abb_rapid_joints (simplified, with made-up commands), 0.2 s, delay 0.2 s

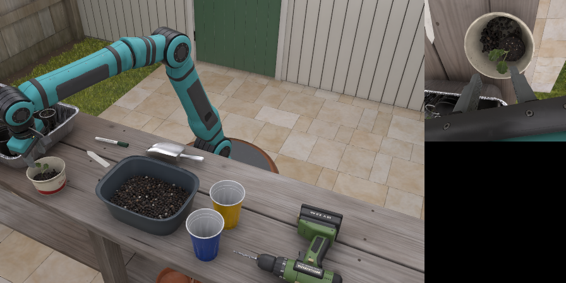R joints 16 15 77 -12 95 62, 741 -248 116, -17 -17 -97, 96 18 -20, 46. Camera 1334 675 922, -69 -37 -62, -46 89 -2
MoveAbsJ [16.4,14.7,76.5,-12.0,95.0,62.0], v10, fine, tool0;
g_MoveTo 45.5;

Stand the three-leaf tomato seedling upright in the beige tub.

MoveAbsJ [16.3,16.1,65.8,-12.3,104.3,60.2], v300, fine, tool0;
g_MoveTo 69.5;
